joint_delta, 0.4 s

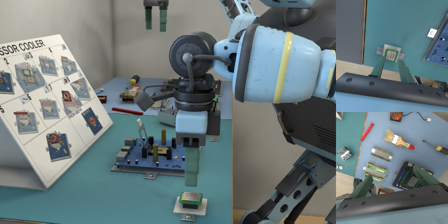R joints 56 132 -7 103 132 -97 5, 334 -496 271, 0 0 -100, 0 -100 0, 110. L joints 131 37 -89 81 95 -96 10, 603 235 64, 0 0 -100, -57 -82 0, 38. Torso joints 291. Base. Camera 912 748 348, -43 -86 -28, -89 45 1

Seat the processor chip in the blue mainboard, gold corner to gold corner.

R500500500500500500500500 L493502493499491509484500 B500500500
